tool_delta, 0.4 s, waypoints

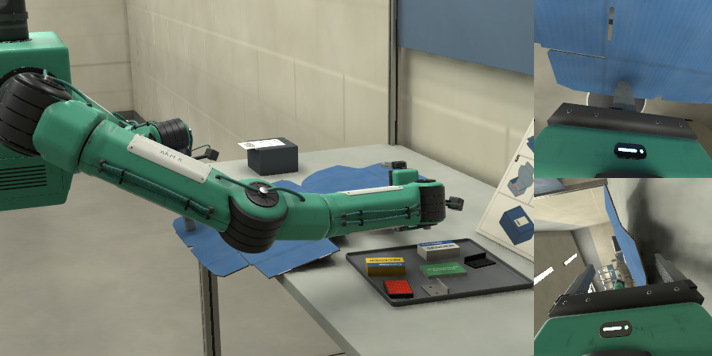R 239 515 1714, -20 19 96, 3 98 -19, 110. L -194 609 1825, 17 98 -5, 33 -11 -94, 0. Base. Camera 602, -1 27 96, 100 3 0

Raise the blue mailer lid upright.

R500483540511500500500 L500500500 B500500500
